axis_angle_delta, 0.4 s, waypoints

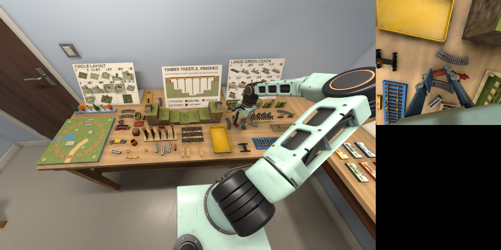R 492 -231 37, -1 0 -100, 89 45 -1, 35. Base. Camera -5 130 699, 61 -4 -79, -6 -100 0

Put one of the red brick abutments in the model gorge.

position: 0.0 -0.1 1.1; rotation: -0.20 0.03 0.98 0.8; gripper: 3.1
base: 0.0 0.0 0.0
